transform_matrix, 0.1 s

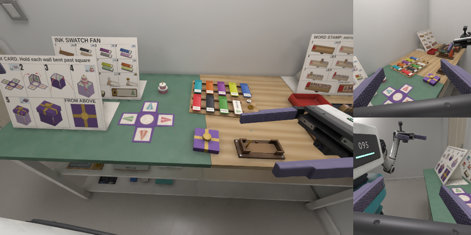R 326 -121 269, -18 98 -11, 96 15 -24, 128. L 284 339 371, 69 -70 -16, -70 -71 7, 128. Base. Camera 149 13 491, 67 11 -73, 17 -99 0
right matrix: 0.215 0.959 -0.182 0.326 0.150 0.152 0.977 -0.121 0.965 -0.238 -0.111 0.269; gripper: 0.128
left matrix: 0.163 -0.703 0.692 0.284 -0.064 -0.707 -0.704 0.339 0.985 0.070 -0.161 0.371; gripper: 0.128
base: 0.000 0.000 0.000

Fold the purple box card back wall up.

right matrix: 0.215 0.959 -0.182 0.327 0.150 0.152 0.977 -0.120 0.965 -0.238 -0.111 0.269
left matrix: 0.163 -0.704 0.691 0.284 -0.064 -0.707 -0.705 0.340 0.985 0.071 -0.160 0.371
base: 0.012 0.001 0.109
